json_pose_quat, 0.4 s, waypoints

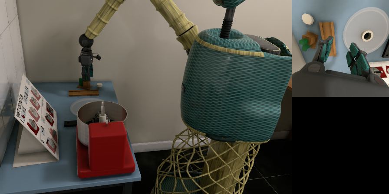R 712 -396 162, -3 0 -100, 18 98 0, 51. Base. Camera 563 1140 861, -14 -87 -47, -99 10 9
{"arm": {"position": [0.712, -0.396, 0.162], "rotation": [0.013, -0.090, -0.996, 0.001], "gripper": 0.051}, "base": [0.000, 0.000, 0.000]}

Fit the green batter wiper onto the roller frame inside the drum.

{"arm": {"position": [0.750, -0.551, 0.123], "rotation": [0.001, -0.147, -0.989, 0.000]}}
